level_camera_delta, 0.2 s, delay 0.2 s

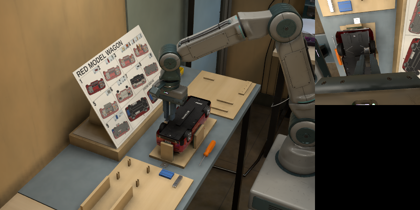R 28 844 1163, -1 100 0, -88 -1 48, 12. Camera 983, -1 57 82, 100 2 0

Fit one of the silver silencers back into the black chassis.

R516509548501500500488
